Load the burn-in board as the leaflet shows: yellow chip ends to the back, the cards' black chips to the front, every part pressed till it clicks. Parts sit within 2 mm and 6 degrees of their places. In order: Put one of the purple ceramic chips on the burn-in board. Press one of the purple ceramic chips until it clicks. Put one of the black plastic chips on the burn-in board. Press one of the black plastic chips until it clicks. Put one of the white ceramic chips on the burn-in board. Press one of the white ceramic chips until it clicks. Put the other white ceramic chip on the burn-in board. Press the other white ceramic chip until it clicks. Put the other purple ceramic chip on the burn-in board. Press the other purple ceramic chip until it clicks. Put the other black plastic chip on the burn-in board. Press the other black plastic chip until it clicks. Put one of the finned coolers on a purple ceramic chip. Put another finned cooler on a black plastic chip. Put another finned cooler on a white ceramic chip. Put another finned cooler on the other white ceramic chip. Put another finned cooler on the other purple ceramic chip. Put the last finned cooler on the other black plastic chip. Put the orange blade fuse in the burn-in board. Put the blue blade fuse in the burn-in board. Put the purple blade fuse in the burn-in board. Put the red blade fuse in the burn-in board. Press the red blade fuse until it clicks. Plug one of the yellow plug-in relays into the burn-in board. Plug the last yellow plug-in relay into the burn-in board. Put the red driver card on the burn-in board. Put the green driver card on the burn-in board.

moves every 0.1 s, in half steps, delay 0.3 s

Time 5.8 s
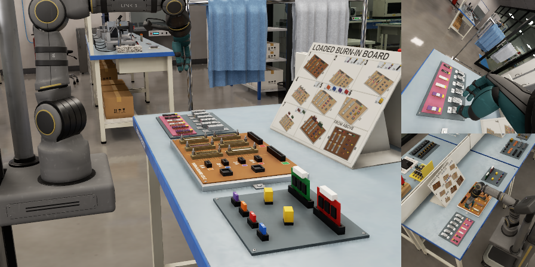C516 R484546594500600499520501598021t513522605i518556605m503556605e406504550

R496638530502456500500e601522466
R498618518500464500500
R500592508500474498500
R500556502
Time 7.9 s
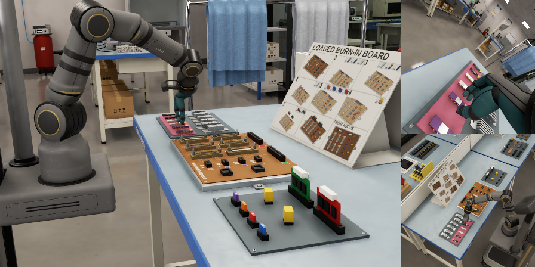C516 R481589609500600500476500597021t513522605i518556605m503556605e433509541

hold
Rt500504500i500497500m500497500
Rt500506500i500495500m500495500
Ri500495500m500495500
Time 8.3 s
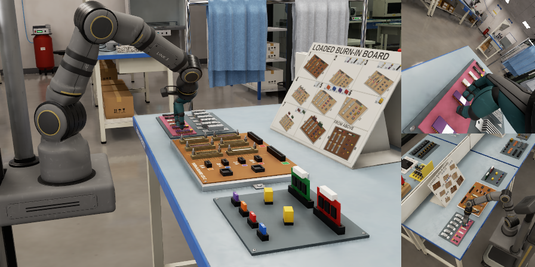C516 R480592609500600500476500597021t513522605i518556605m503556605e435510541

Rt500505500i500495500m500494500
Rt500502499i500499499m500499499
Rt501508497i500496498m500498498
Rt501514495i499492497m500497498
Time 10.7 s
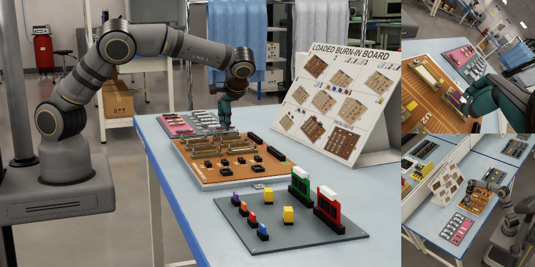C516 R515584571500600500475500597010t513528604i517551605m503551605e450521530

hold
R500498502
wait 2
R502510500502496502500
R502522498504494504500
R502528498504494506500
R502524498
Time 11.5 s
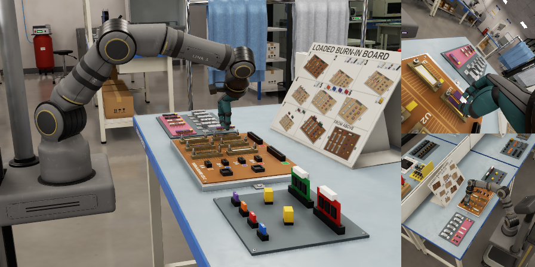C516 R515584571500600500476500597010t513528604i517551605m503551605e450521530

hold
hold
hold
hold
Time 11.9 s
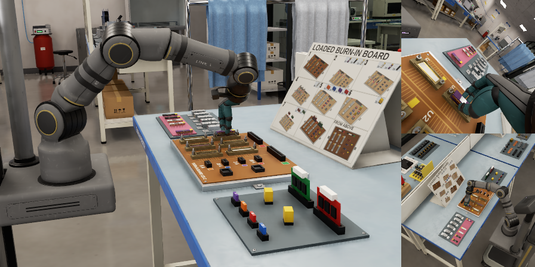C516 R515588571498600502473498596010t513528604i517551605m503551605e452523529

hold
Rt500507498i500495498m500497499
Rt500501500i500499500m500499500
Rt500499500i500501500m500501500
Rt500499500i500502500m500502500
Rt500499500i500503500m500503500
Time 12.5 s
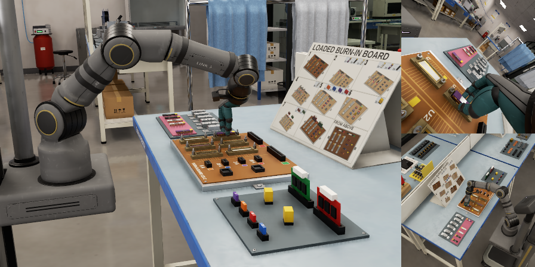C516 R515588571497600502473497596011t513527604i517551605m503551605e452524529

Rt500498500i500503500m500504500
hold
Rm500502500
Rt500499500i500501500
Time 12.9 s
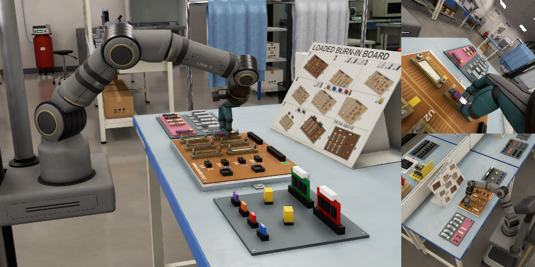C516 R515588571497600502473498596015t513525605i517554605m503553605e452524529

Rt500499500
R500494500
R500484500
R502478490
R504482476m501501500
R505492468
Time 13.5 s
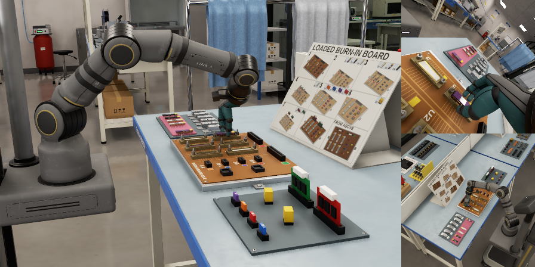C516 R515588571497600502473498596020t512523604i517556605m503556605e452524529

R504506474
R502516486
R500522496
R500520500
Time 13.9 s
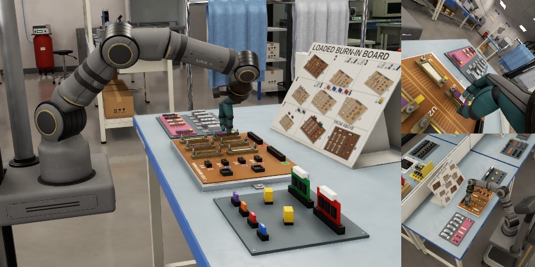C516 R515586568497600502473497596020t512523604i517556605m504556605e452523528

R502520498500500500500
hold
Ri501502501m499501502
hold
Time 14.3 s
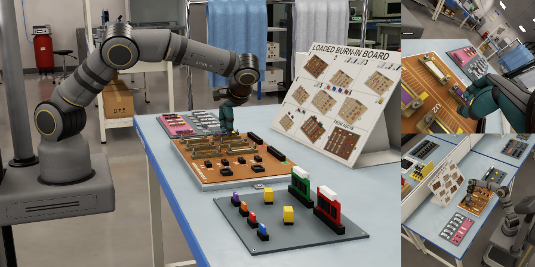C516 R515587567498600503473497596019t512523604i517555605m504555604e452524528

Ri501503501m499502502
R502514498
R502504498
R500490500i501504502
R494474512m500503502
R485462532
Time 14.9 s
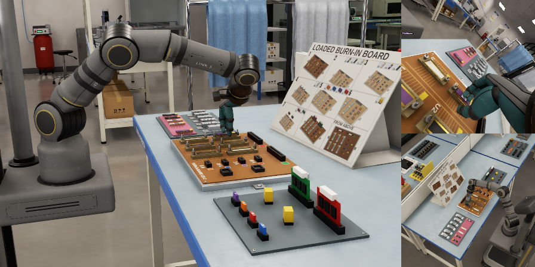C516 R515587567498600504473496596019t512523604i517555605m504555605e452524527

R465460565i500499499m501500500
R450470595i499498499m500499499
R438484615498502498500
R434492625i500499500m500499499
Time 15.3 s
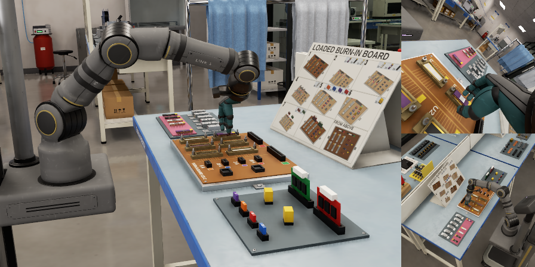C516 R515584569498600502473497596022t512523604i518559607m503558606e451523528

R432496629
R432498629
R430500629
R430500627
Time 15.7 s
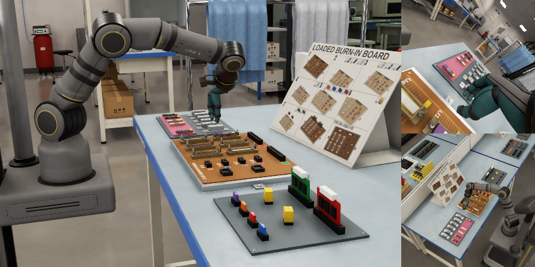C516 R506581585498600501473498596021t512523605i518557606m503556605e445517534

R430498629500502500500
R432498629
R432498629500502498500
R432500629
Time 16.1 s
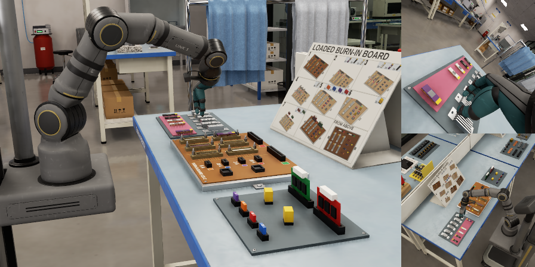C516 R495581605499600501474499596020t512523605i518556606m504556605e442513540

R432500629
R432500627
R434508623500502500500
R438518615
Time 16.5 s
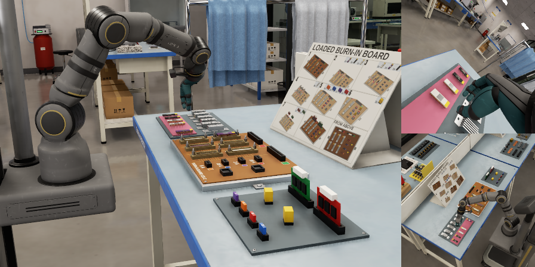C516 R484580626499600500475500597020t512523605i518556606m504556605e441513547

R451532589
R467540561
R485532530502500498500
hold
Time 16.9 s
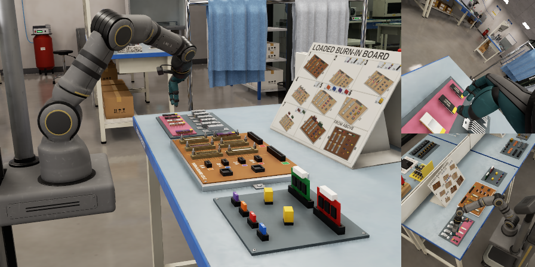C516 R474582646499600500475500597020t512523605i518556606m504556605e443516557

hold
hold
hold
hold
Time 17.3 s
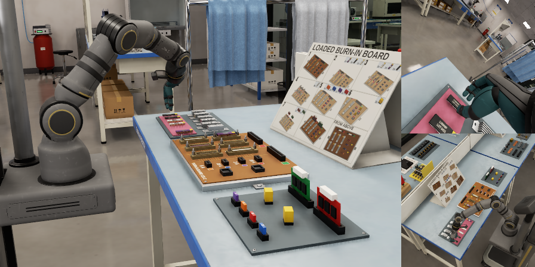C516 R469587654500600500475500597020t512523605i518556606m504556605e444518562

hold
hold
R502498496
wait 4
R500512498
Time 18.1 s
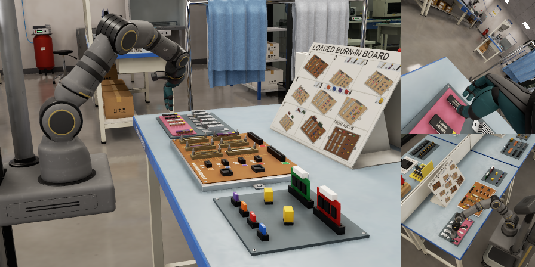C516 R469587653500600500475500597020t512523605i518556606m504556605e444518562

R500524498
R500534496
R500532498
R500522498
hold
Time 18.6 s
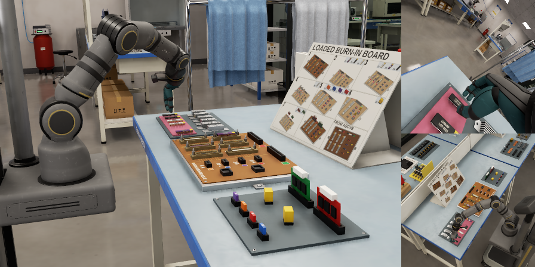C516 R469589653500600500475500597020t512523605i518556606m504556605e445519562

hold
Rt500503500i500496500m500497500
Rt500505500i500494500m500495500
Ri500494500
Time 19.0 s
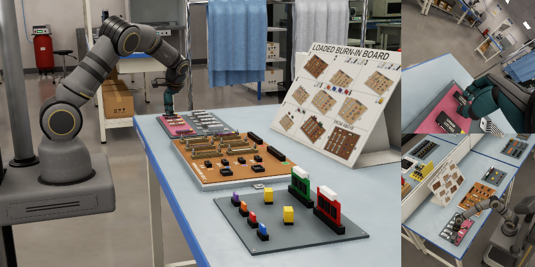C516 R469593653500600500475500597020t512523605i518556606m504556605e446520562

Rt500505500i500493500m500495500
Rt500501500i500498499m500499500
Rt501507498i499494498m500498499
Rt502513495i499491496m500497498
Rt502518494i499489496m500495498
